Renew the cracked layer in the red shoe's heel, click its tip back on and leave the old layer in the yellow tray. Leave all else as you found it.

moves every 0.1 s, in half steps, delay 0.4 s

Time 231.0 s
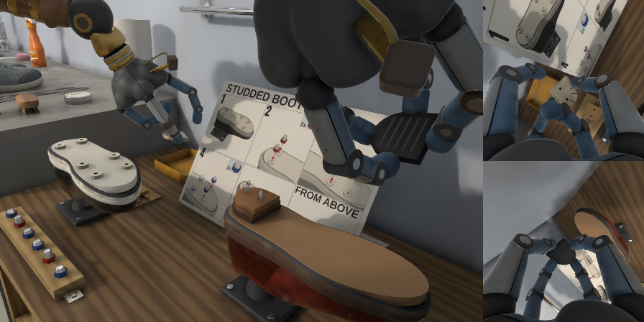C523 R534525326556577532434517573045t500468678i530500678m500533679r468500679e402503336 L462572455547586518543496410047t500533679i560500679m500467679r526500614e331481427

L506532550503478502500
L504518530503486502500
Ri468495482m489458472r543506471 L501508510
L502500501503498499500
hold
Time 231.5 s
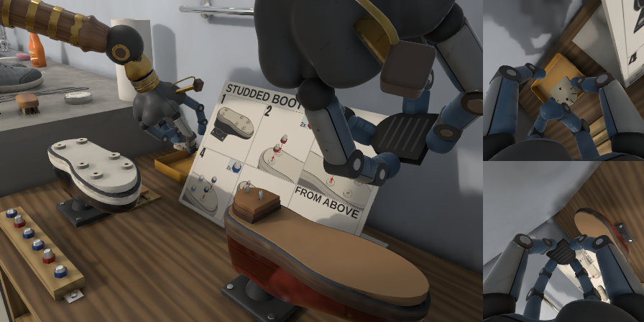C523 R534525326556577532434517573045t500468678i530500678m500533679r468500679e402503336 L463586476535589531568499427047t500533679i560500679m500467679r526500614e348485421

hold
L500498496502500501500
hold
L500504500
L499518509
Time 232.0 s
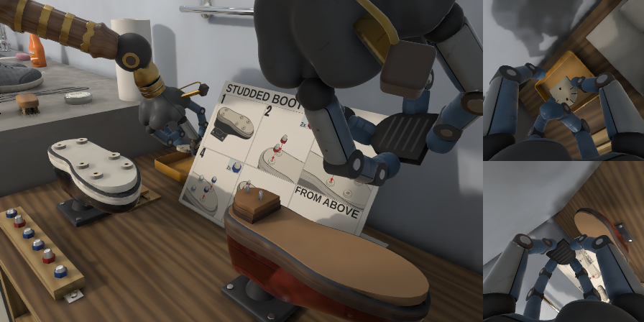C523 R534525326556577532434517573045t500468678i530500678m500533678r468500679e402503336 L464588479533588533571500430047t500533679i560500679m500467679r526500614e350485421

L501528510
L500530507
L501530503
L498528499
L500526496
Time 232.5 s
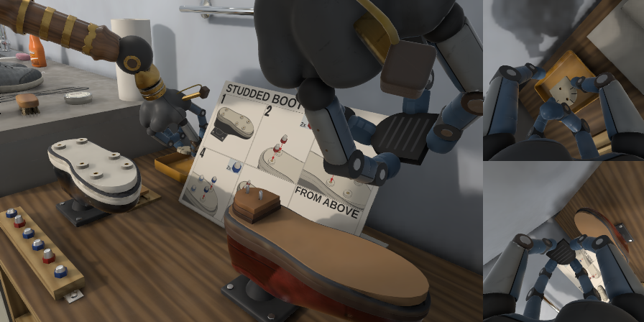C523 R534525326556577532434517573045t500468678i530500678m500533678r468500679e402503336 L464592481532588534571500430047t500533679i560500679m500467679r526500614e354487419

L498524496
Ri469496483 L498516496
hold
hold
Lt500498500m500501499
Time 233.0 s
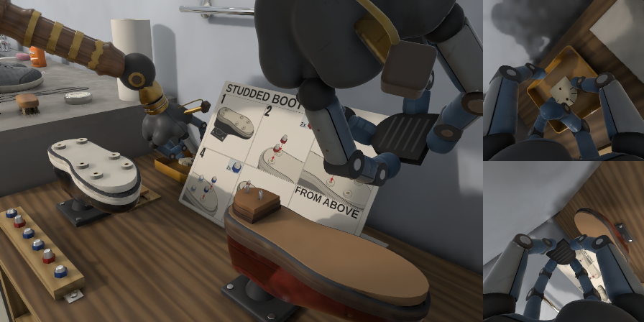C523 R534525326556577532434517573045t500468678i530500678m500533678r468500679e402503336 L464601482532588534571500430047t500533679i560500679m500467679r526500614e360490414

Lt500497500m500502499
L501496494t500495500m500503499
Lt500494499m500506498
Lt500494498m500509497
Lt500494497m500512496
L499496497500498500500
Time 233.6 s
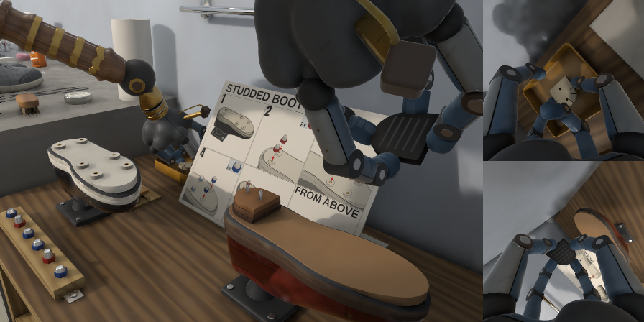C523 R534525326556577532434517573045t500468678i530500678m500533678r468500678e402503336 L464602482533588534571500430048t500533680i560500679m500465680r526500614e360490414

hold
Lt500512498i493500502m500491500
Lt500510497m500492499
Lt500510497i493500503m500493499
Lt500507500i493500502m500495500
Lt500502502i492500502m500498501
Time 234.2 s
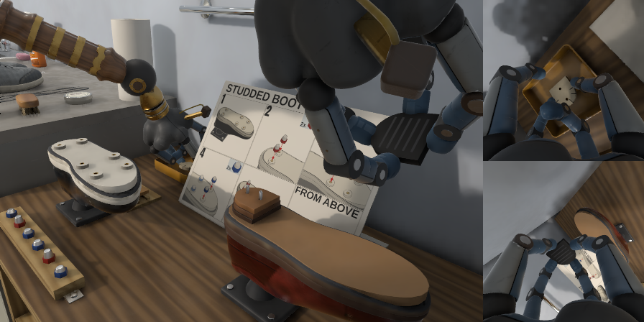C523 R534525326556577532434517573045t500468678i530500678m500533678r468500678e402503336 L464602482532588534572500431048t500533680i560500679m500466680r526500614e360490414

Ri470495483 Lt500499502i490500500m500499500
Lt500497501i489500499
L499498495i488500498
Lt500499500i488500498
Lt500499500i488500498
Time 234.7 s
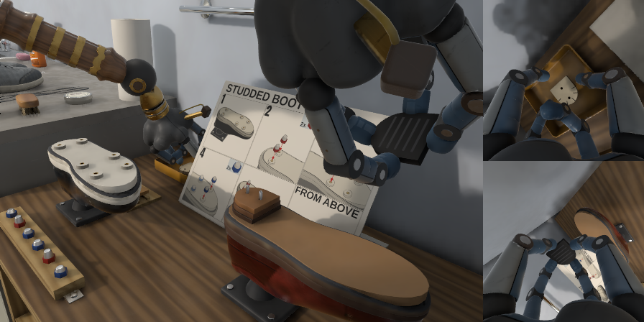C523 R534525326556577532434517573045t500468678i530500678m500533678r468500678e402503336 L464602482532588534572500431069t500546678i548500683m500457679r526500614e360490414

Li488500497
L499496497i488500497
Li488500496
L498486496i488500496
Ri470495484m488458472r543506470 L498468496i489500496
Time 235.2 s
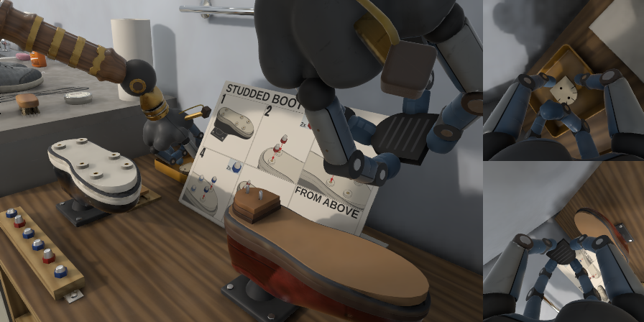C523 R534525326556577532434517573045t500468678i531500678m500533678r468500678e402503336 L464602482532588534572500431065t500543679i531500680m500458679r526500614e360490414

L490458485496500502500i489500496
L479460465490500510500i489500495
L466472448483500518500i489500495e482490511
L459482439476500521500i489500494
L458488434473500523500i489500494
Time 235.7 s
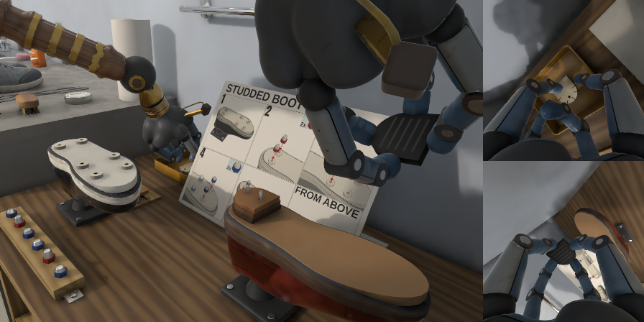C523 R534525326556577532434517573045t500468678i531500678m500533678r468500678e402503336 L464599481532588534572500431065t500542679i515500675m500458679r526500614e358489415

L458488434473500526500i491500495
L459490432473500526500
L459490432471500527500
L459490432471500527500
L458490434473500526500
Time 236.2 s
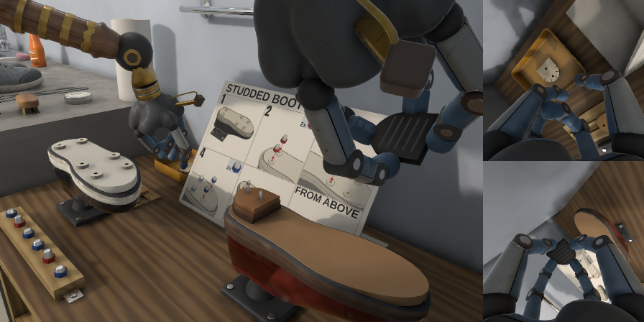C523 R534525326556577532434517573045t500468678i531500678m500533678r468500678e402503336 L453592466516597517572500431065t500542679i497500667m500458679r526500614e350485421

L463492444475500523500
L475494460481500517500
L485496475490500510500
hold
Rt499527484i471495484r543507470 L497498494498500503500
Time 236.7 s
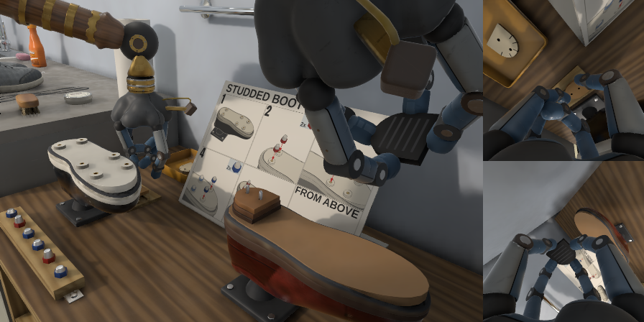C523 R534525326556577532434517573045t500468678i531500678m500533678r468500678e402503336 L441590448493600493572500430065t500542679i494500665m500458679r526500614e353483421

hold
hold
hold
hold
hold
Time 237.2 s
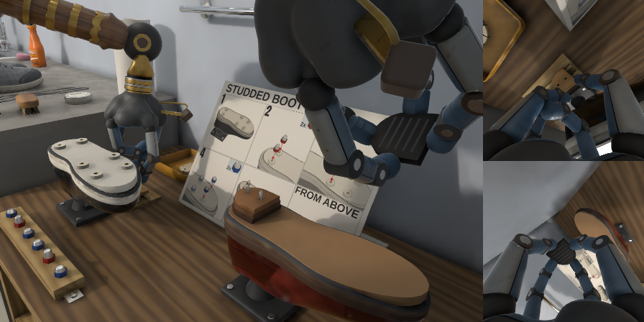C523 R534525326556577532434517573045t500468678i531500678m500533679r468500678e402503336 L438590443486598486572500430065t500542679i494500665m500458679r526500614e355483420

L498498499
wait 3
L498516496
L498532496501500498500
Rt499527485i471496485r543506470 L499534495
L498528496
L499526497
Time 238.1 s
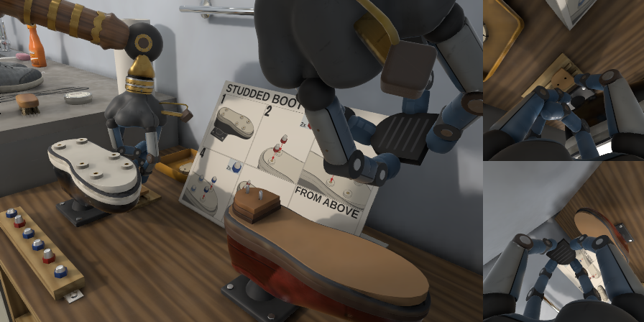C523 R534525326556577532434517573045t500469678i531500678m500533679r468500678e402503336 L438590444486598486572500430065t500542679i494500665m500458679r526500614e356484420

L499522497
L499510497
hold
hold
hold
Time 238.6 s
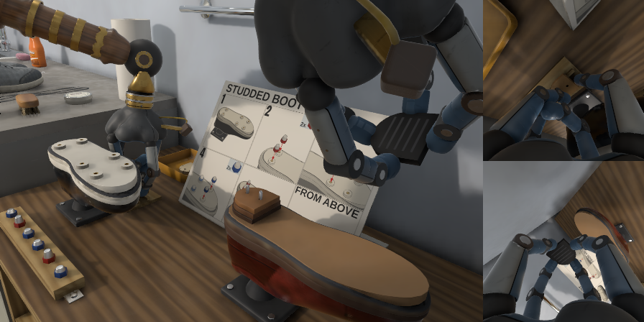C523 R534525326556577532434517573045t500469678i531500678m500533679r468500678e402503336 L437599443487598486572500430065t500542679i494500665m500458679r526500614e358487417

Lt500490500m500509500
hold
Lm500509500
hold
Lt500496499m500507499
Lt500493499m500510498
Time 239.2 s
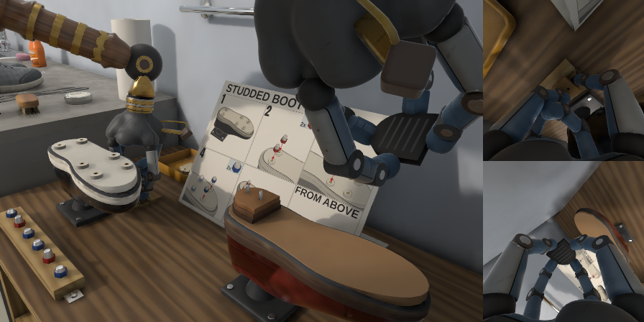C523 R534525326556577532434517573045t500469678i531500678m500533679r468500678e402503336 L437600443487598487572500430062t500540679i494500665m500459679r526500614e358487416

Lt500491497m500512497
Lt500489496m500514495
Lt500488494m500515494
Lt500487493
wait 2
L498488496
L498478496
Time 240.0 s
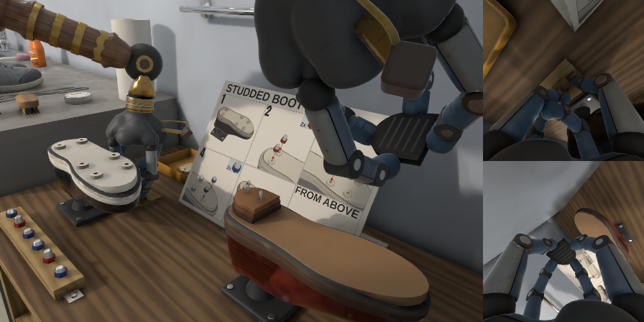C523 R534525326556577532434517573045t500469678i531500678m500533679r468500678e402503336 L437600443487598487572500430047t500532679i494500665m500465681r526500614e359487416

L498472499
L500474500
L501484498
L500494496
hold
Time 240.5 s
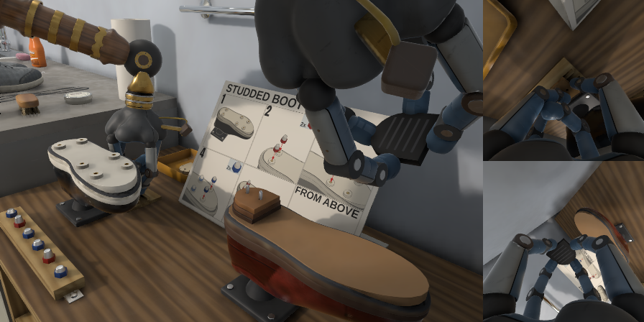C523 R534525326556577532434517573045t500469678i531500678m500533679r468500678e402503336 L437598443487598487572500430047t500531678i494500665m500464681r526500614e357487417

Rt499526485i472496485m487458472
L499494497
L506480490
L513462482
L523442472
L529424466e511480509
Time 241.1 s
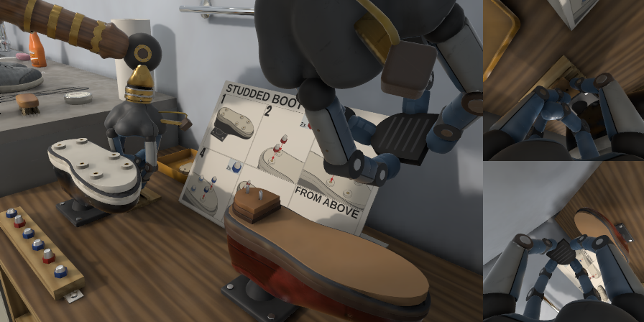C523 R534525326556577532434517573045t500468678i531500678m500533679r468500678e402503336 L437595443487598487572500430047t500531678i494500665m500464681r526500614e356485419

L532414461499502502500
L534412457
L539412458501500503500
L540416456
L546422448
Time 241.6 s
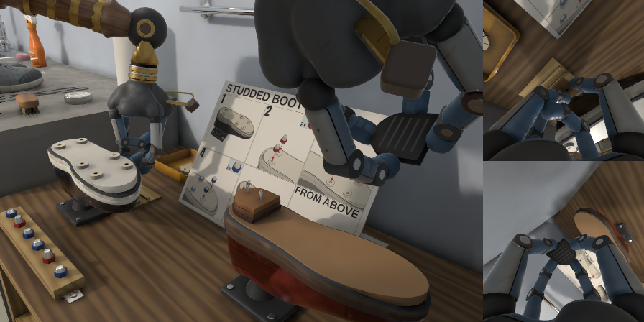C523 R534525326556577532434517573045t500468678i531500678m499533679r468500678e402503336 L444578436487598487571500430047t500531678i494500665m500464681r526500614e355480422

L550432441499500502500
L556448435
L562462429499500502500
L565478424501500503500e575496463
L566490423
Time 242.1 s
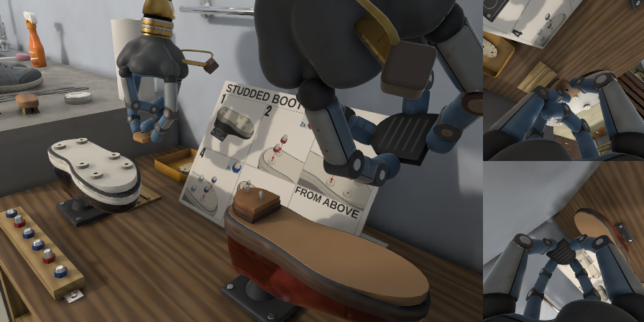C523 R534525326556577532434517573045t500468678i531500678m499533679r468500678e402503336 L456556423486598488571502430047t500531678i494500665m500464681r526500614e363470423

L569498422
L568498424500500500500
L566498423
L565498424502502501500
L563498428
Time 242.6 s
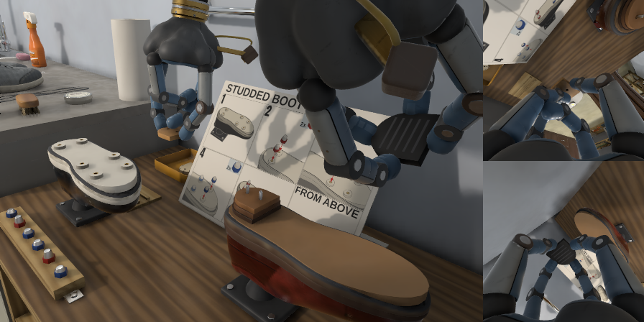C523 R534525325556577532434517573045t500468678i531500678m499533679r468500678e402503336 L472551404484598488571503430047t500531678i494500665m500464681r526500614e378468416

Rt499526486i472496486m489458472r543507470 L556496435
L539498453
L522498471
L508498486
L500498496
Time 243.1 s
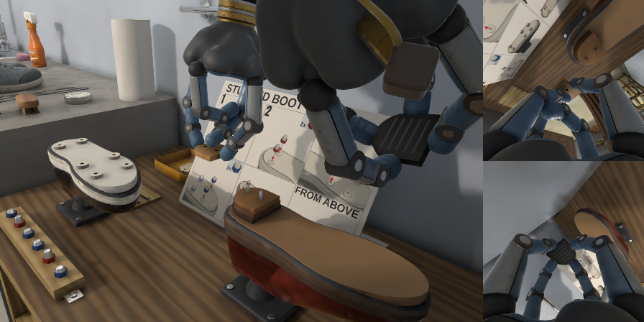C523 R535525325556577532434517573045t500468678i531500678m499533679r468500678e402503336 L492551382482598489571505429047t500531678i494500665m500464681r526500614e402465397

hold
hold
hold
hold
hold
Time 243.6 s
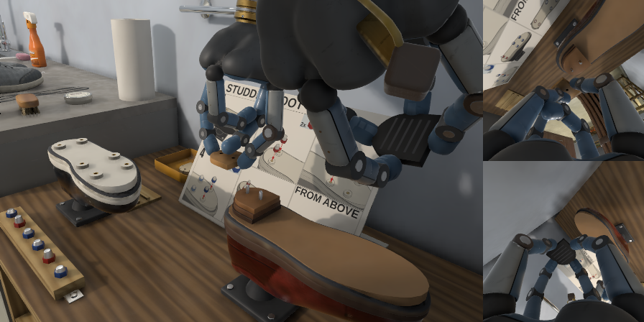C523 R535525325556577532434517573045t500468678i531500678m500533679r468500678e402503336 L496551378483598489571504429047t500531678i494500665m500464681r526500614e405464393

L496498500
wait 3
L509504489
L523508476
L532512468502500501500
L535512467
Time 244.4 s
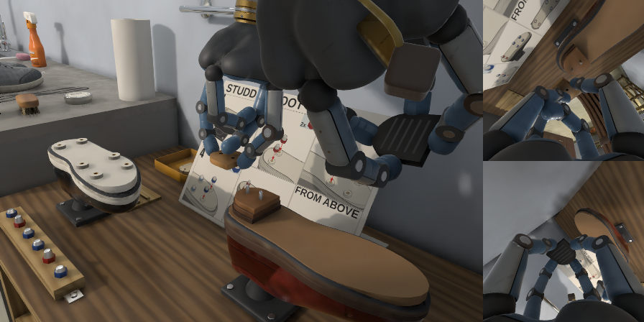C523 R535525325556577532434517573045t500468678i531500678m500533679r468500678e402503336 L496551378483598489571504429047t500531678i494500665m500464681r526500614e405464393

Rt499526486 L528510472
Rt499526486 L520506482
Rt499526486 L509502489
Rt499526486 L500498496
Rt499526486 L497498501
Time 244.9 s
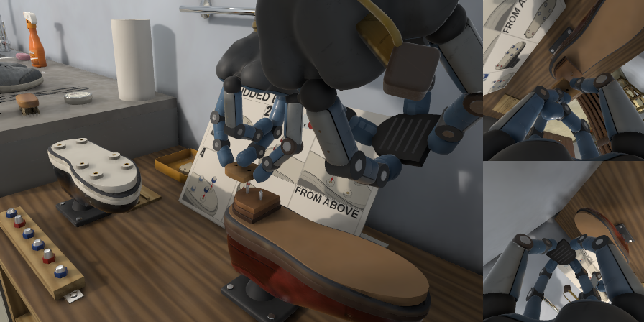C523 R535525325556577532434517573045t500468678i531500678m500533679r468500678e402503336 L504554371482598489571505430047t500531678i494500665m500464681r526500614e415463379

Rt499526486 L496498500501500498500
Rt499526486 L497498498
Rt499526486
Rt499526486
Rt499526486
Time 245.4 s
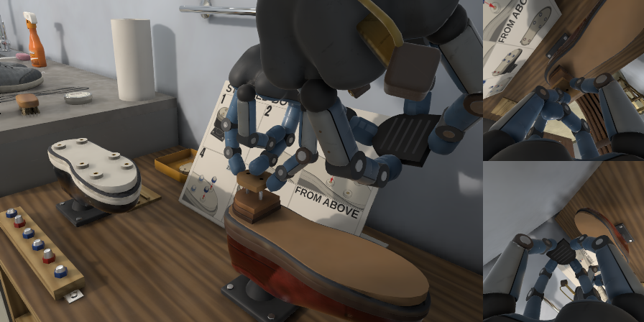C523 R535525325556577532434517573045t500468678i531500678m500533679r468500678e402503336 L506555370482598489571505430047t500531678i494500665m500464681r526500614e416463376

Rt499526486
Rt499526486
Rt499526486 L494496499
Rt499526486m489458472
Rt499526486
Rt499526486
Rt499526486
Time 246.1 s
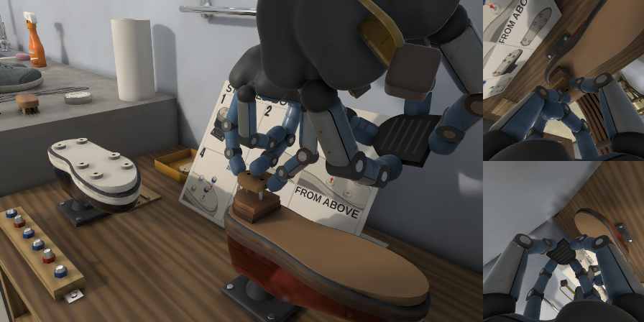C523 R535525325556577532434517573045t500468678i531500678m500533679r468500678e402503336 L506555369483598490571505430047t500531678i494500665m500464681r526500614e416463377

Rt499526486
Rt499526486 L496502500
Rt499526486 L494508499
Rt499526486 L494512499501500498500
Rt499526486i472497485 L496512500
Rt499526486 L496508500
Rt498526486
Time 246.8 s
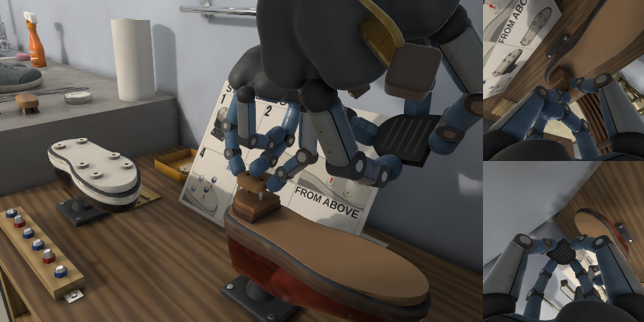C523 R535525325556577532434517573045t500468678i531500678m500533679r468500678e402503336 L506556369483598490571505430047t500531678i494500665m500464681r526500614e416464376

Rt498526486m490458472
Rt498526486 L496498500
Rt498526486
Rt498526486
Rt498526486
Rt498526486
Rt498526486
Rt498526486 L496500500
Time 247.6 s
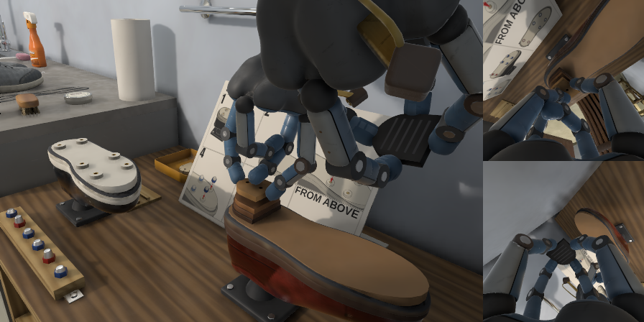C523 R535525325556577532434517573045t500468678i531500678m500533679r468500678e402503336 L506559369483598490571505430047t500531678i494500665m500464681r526500614e416465376

Rt498526486 L496506500
Rt498525486 L494508499
Rt498525486 L494508499
Rt498525486 L496506500
Rt498526486
Rt498526486
Rt498525486
Rt498525486
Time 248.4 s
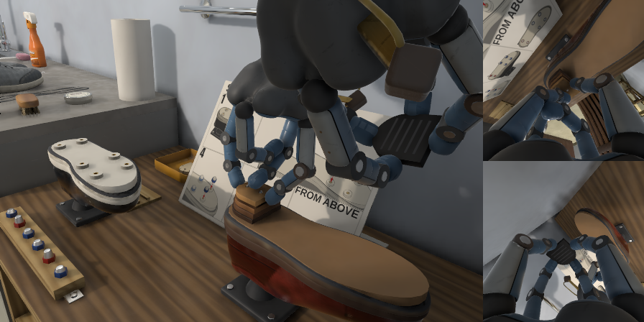C523 R535525325556577532434517573045t500468678i531500678m500533679r468500678e402503336 L506561369483598490571505430047t500531678i494500665m500464681r526500614e416466375

Rt498525486 Lt500513499m500491500
Rt498525486 Lt500510497m500492500
Rt498525486 Lt500510497m500492499
Rt498525486 Lt500507501
Rt498525486 Lt500502503m500500499
Rt498525486
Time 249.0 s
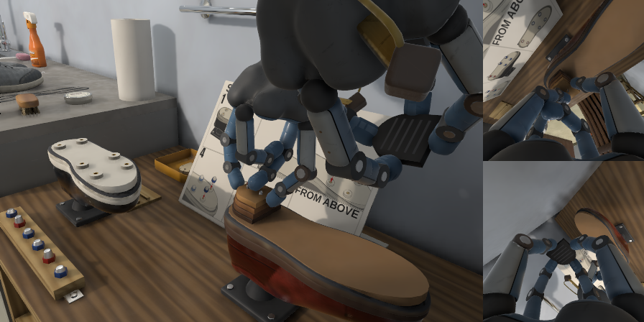C523 R535525325556577532434517573045t500468678i531500678m500533679r468500678e402503336 L506561369483598490571505430059t500539676i494500665m500460681r526500614e416466374

Rt498525486 Lt500498502
Rt498525486
Rt498525486
Rt498525486 Lm500501499
Rt498525486
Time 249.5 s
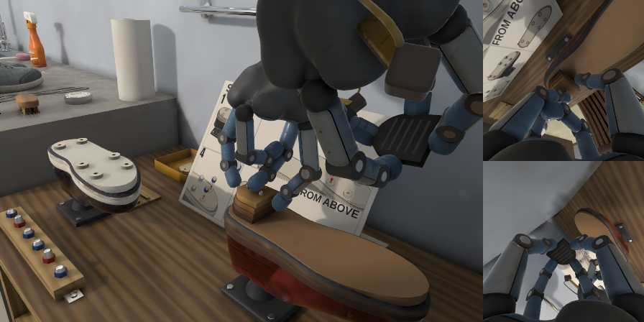C523 R535525325556577532434517573045t500468678i531500678m500533679r468500678e402503336 L506561369483598490571505430067t500543678i494500665m500457680r526500614e416466374

Rt498525486
Rt498525486
Rt498525486 L492488502
Rt498525486 L487472506
Rt498525486 L480460518502500497500
Rt498525486 L470460529504500493500e458500568
Rt498525486 L462468533505500487500
Rt498525486 L460478532508498482500
Rt498525486 L460482532510498478500
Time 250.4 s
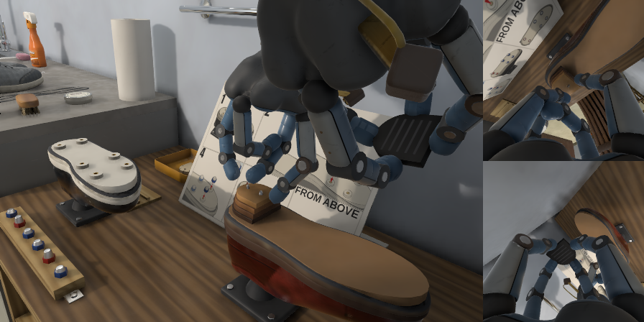C523 R535525325555577532434517573045t500468678i531500678m500533679r468500678e402503336 L504556371484598491571505430065t500543679i494500665m500458679r526500614e413464382

Rt498525486 L458482533512500475500
Rt498525486 L456482537514500471500
R489504512497500505500t498525486 L455482538515498470500
R477512531493500512500t498525486 L455482538515498470500
R463520555489498519500t498525486 L454484540516498472500
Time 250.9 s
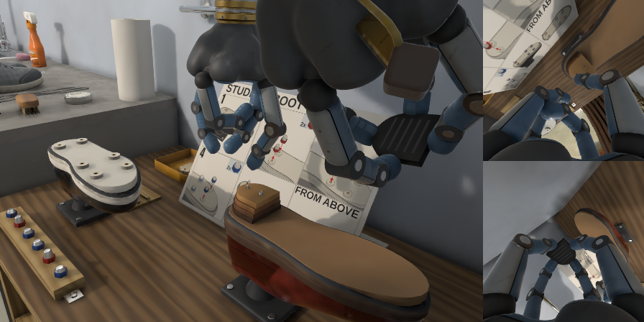C523 R535525325556577532434517573045t500468678i531500678m500533679r468500678e402503336 L496550380501600499572499430065t500543679i494500665m500458679r526500614e397466402

R453528570486498524500t498525486 L454484540516500472500e408520539
R448532578481500528500t498525486 L455484538515500470500
R446532582480500530500t498525486e490462524 L455484538515498470500
R446534582482498531500t498525486e499466525 L455484538517498471500
R448536581483498529500t498525486e508464526 L458486536517500471500
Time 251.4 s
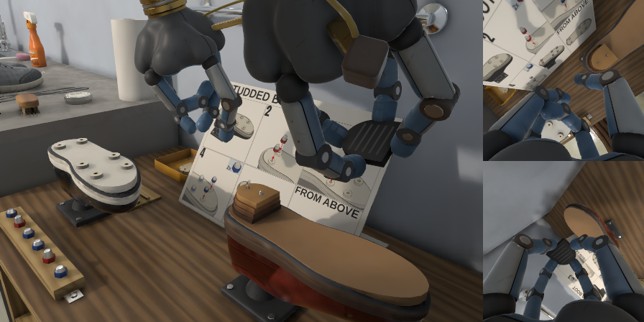C523 R529529334546584528431514571045t500468678i531500678m500533679r468500678e400499339 L485545392529594515571489430065t500543679i494500665m500458679r526500614e371468420

R450542578483498529500t498525486e515464525 L465488528514500476500
R454550571482498531500t498525486e526470522 L474490522510498483500
R465556556486498529500t498525486e537482517 L488496509506500490500
R478558538489498523500t498525486e538492510 L499498502502500497500
R488550521495500513500t498525486 L502500497
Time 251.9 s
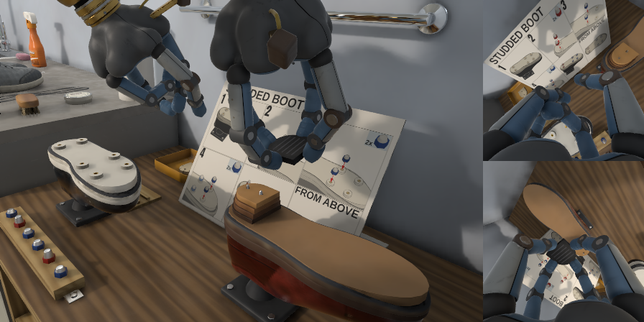C523 R513540357520597512428506569045t500468678i531500678m500533679r468500678e396489345 L474541404555579528567479428065t500543679i494500665m500458679r526500614e344475428

R494536506500500504500t498525486
R497518498t498525486
Rt498525486
Rt498525486
R499500497t498525487
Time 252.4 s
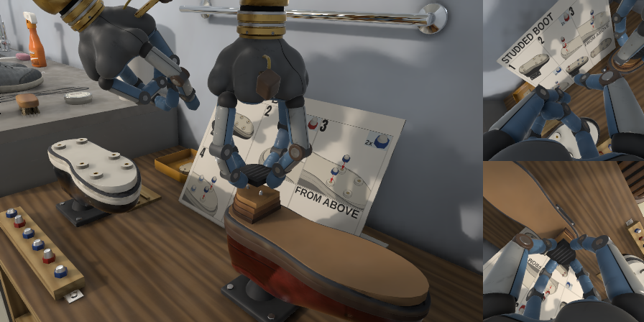C523 R505556369500600500427499568045t500468678i531500678m500533679r468500678e403486348 L472540406560574530565477428065t500543679i494500665m500458679r526500614e336478428

Rt498525487
Rt498525487
R502498497t498525487 L502498497
R502498497t498525487 L505500496
R502498497t498525487
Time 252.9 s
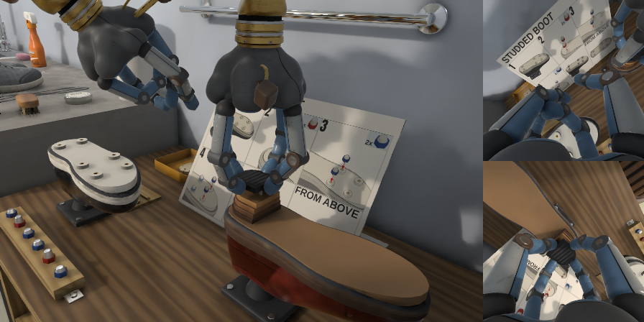C523 R505557369500600501426499568045t500468678i531500678m500533679r468500678e402486348 L471540406560574531565477428065t500543679i494500665m500458679r526500614e336478428

Rt498525487
Rt498525487
Rt498525487
Rt498525487
R500504496t498525487 L500498496
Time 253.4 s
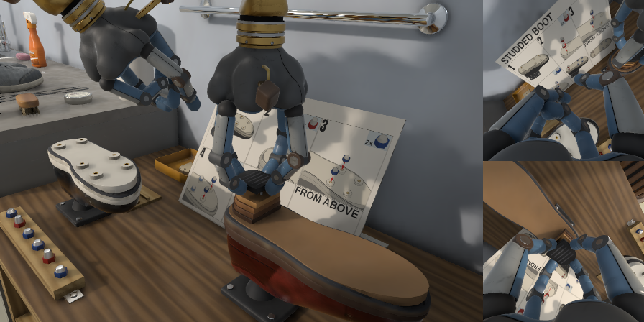C523 R505557369500600501427499568045t500468678i531500678m500533678r468500678e403486348 L472540406560574531565477428065t500543679i494500665m500458679r526500614e336478428

R500510496t498525487
R499512497t498525487
R501512498t498525487m491458472
R502514497t498525487
R500516496t498525486
R500520496t498525486
R500526496t498525486m490458472
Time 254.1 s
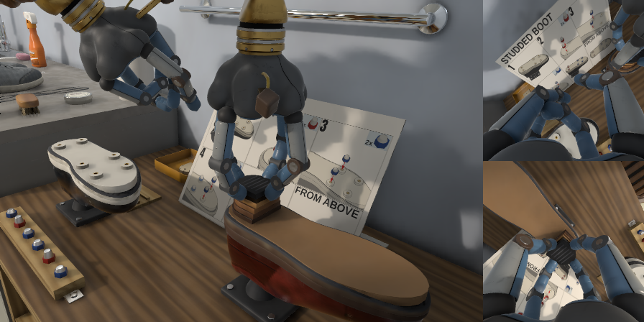C523 R505560369500600501426499568045t500468678i531500678m500533678r468500678e403487348 L472540406560574531565477428065t500543679i494500665m500458679r526500614e336478428

R500530496t500528484i461500475m500459475r540500475
R500532496
R500526496
R500518496
R500510496
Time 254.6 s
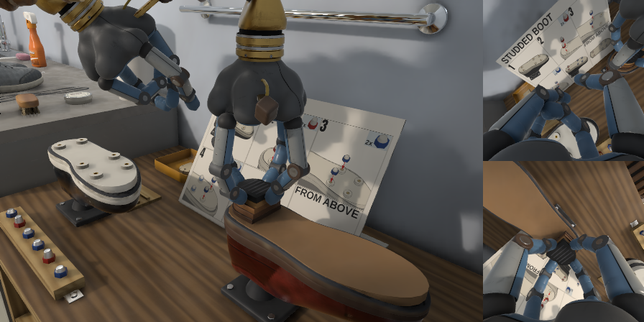C523 R505561369500600501427499568045t500468678i531500678m500532678r468500678e403487348 L472540406560574531565477428065t500543679i494500665m500458679r526500614e336478428

R500502496e504506498
R499498497e504506498
R499494497
hold
R499494497
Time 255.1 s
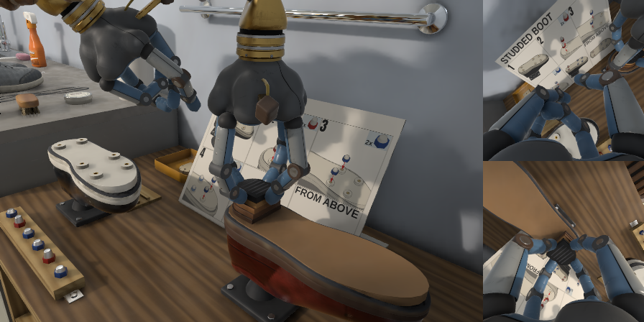C523 R505561369500600501427499568045t500469678i531501677m501533678r468500678e403488348 L472540406560574531565477428065t500543679i494500665m500458679r526500614e337478428

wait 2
R499498497t500519491i473500486m499471485r528500485 Lt500496500i528500511m500503500r478500539
R500500496t500505498i493500497m500493497r507500497 Lt500502500i544500513m500497500r431500565
Rt500499500i501500500m500501500r499500500 Lt500508500i548500512m500492501r430500557
Rt500499500i501500500m500501500r499500500 L501500498i535500505m500491500r447500528
Rt500498500i501500500m500501500r499500500 Lr474500507
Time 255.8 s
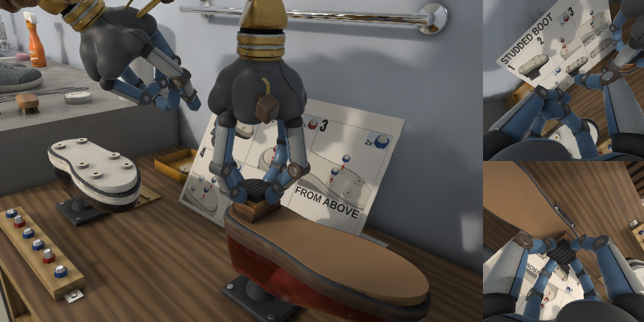C523 R505560369500600501427499568045t500468678i531501678m501533678r468500678e403488347 L472540406560574531565477428065t500542679i494500665m500458679r526500615e336478428

Rt500498499i502500499m500501499r499500499 Lr489500502
Rt500493500i508500500m500507500r493500500
R499498497t500487500i515499500m499514499r486500500
R499484497m499513500r486500500
R502466497501500498500t500493500m499508500r492500500
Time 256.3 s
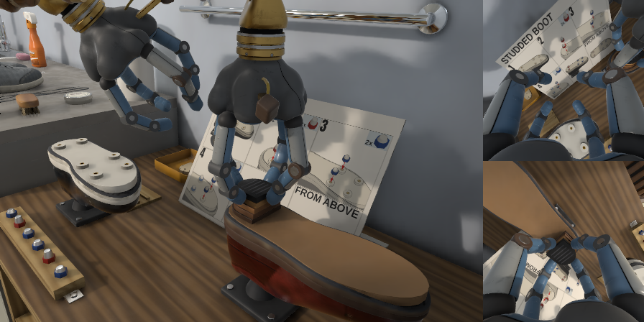C523 R505560369500600501427499568051t500465679i533501678m501536679r465500679e403488348 L472540406560574531565477428079t500549679i548500679m500451679r454500679e336478428

R509454484504500493500
R515446470508500486500i501500501
R525442452512502479500e480510491 L500498496
R535442439514502476500e483518485
R542448432517500475500e491522483
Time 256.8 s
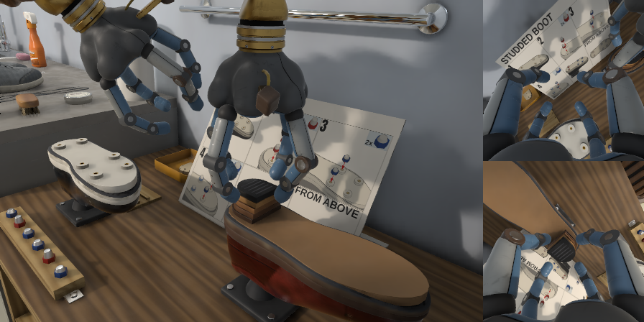C523 R506556368501600502426500568077t500452678i548500678m500549678r452500678e401486348 L472540406560574531565477428080t500550679i549500679m500450679r450500679e336478428

R546456425517500475500e498526483
R547462423516502472500e501530482
R547464423516502472500e507532481
R544462424515502474500e514530480
R545462422515502474500e518530481
